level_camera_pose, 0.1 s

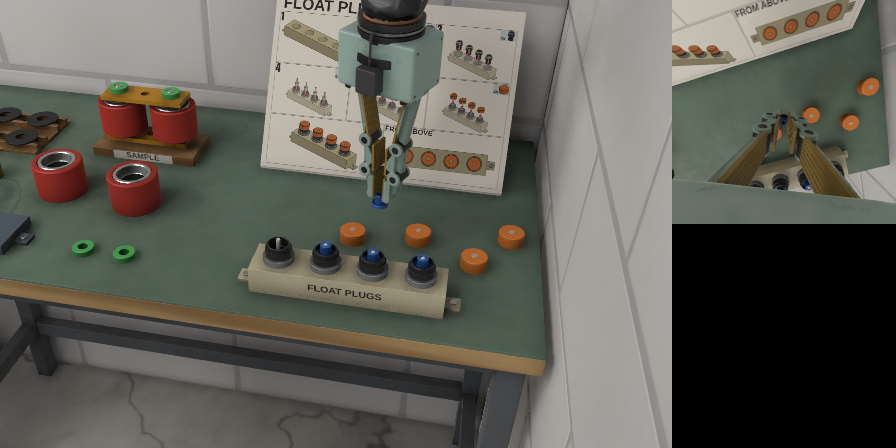R 83 579 918, 2 100 1, 82 -1 -58, 13. Base. Camera 661, 1 58 81, 100 -2 0
R521645479502600501582499442013 B500500500

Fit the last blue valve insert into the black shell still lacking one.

R513641472500600500582500442008
